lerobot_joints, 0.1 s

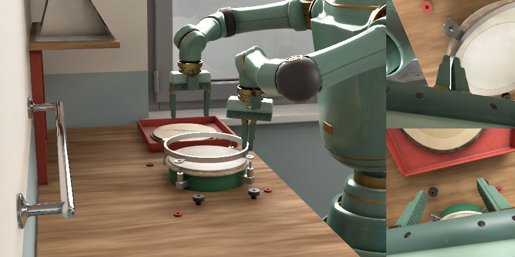R joints 88 46 -87 106 -134 105 116, 489 -215 120, 0 -1 -100, -100 -1 0, 86. L joints 87 22 -94 116 105 -105 15, 392 41 96, 3 -2 -100, 92 -39 3, 4. Torso joints 255. Base. Camera 859 1525 583, -20 -94 -28, -98 21 0
{"right_j1.pos": 88.2, "right_j2.pos": 46.4, "right_j3.pos": -86.8, "right_j4.pos": 106.4, "right_j5.pos": -133.8, "right_j6.pos": 105.1, "right_j7.pos": 116.3, "right_grip.pos": 78, "left_j1.pos": 86.7, "left_j2.pos": 22.2, "left_j3.pos": -94.0, "left_j4.pos": 115.7, "left_j5.pos": 105.0, "left_j6.pos": -104.8, "left_j7.pos": 14.6, "left_grip.pos": 4, "t1.pos": 255.3, "forward.pos": 0.0, "left.pos": 0.0, "turn_left.pos": 0.0}

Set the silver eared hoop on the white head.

{"right_j1.pos": 88.2, "right_j2.pos": 46.4, "right_j3.pos": -86.8, "right_j4.pos": 106.4, "right_j5.pos": -133.8, "right_j6.pos": 105.1, "right_j7.pos": 116.3, "right_grip.pos": 78, "left_j1.pos": 86.3, "left_j2.pos": 22.3, "left_j3.pos": -94.2, "left_j4.pos": 115.8, "left_j5.pos": 104.3, "left_j6.pos": -104.5, "left_j7.pos": 14.8, "left_grip.pos": 0, "t1.pos": 255.3, "forward.pos": 0.0, "left.pos": 0.0, "turn_left.pos": 0.0}
